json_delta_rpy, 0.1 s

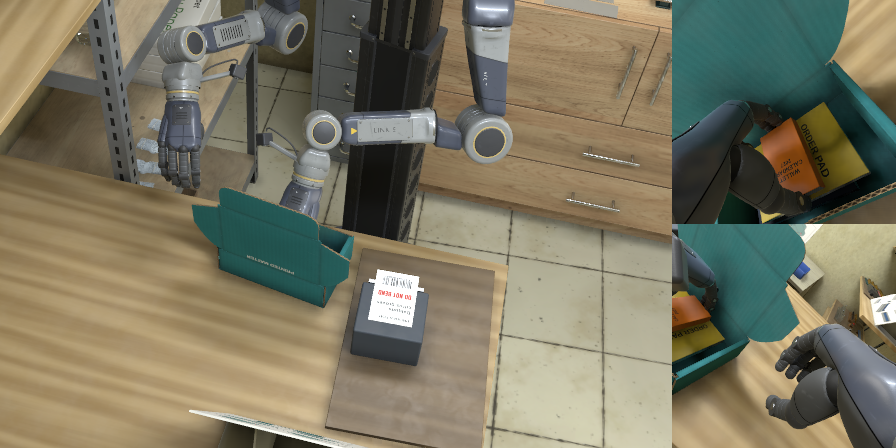R 447 -176 995, 15 12 -98, 87 46 19, 28, tips 15 25 124, 21 69 125, 4 68 125, -12 69 121, -28 71 109. L 443 19 899, 0 0 -100, -100 -8 0, 82, tips 15 0 125, 24 -97 125, 6 -97 125, -10 -43 56, -22 -42 51. Base. Camera 1413 524 2174, -62 -26 -74, -45 89 6

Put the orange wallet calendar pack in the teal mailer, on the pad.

{"right": {"grip": 0.29}, "left": {"position": {"x": -0.4, "y": -0.8, "z": -2.6}, "grip": 0.70}}
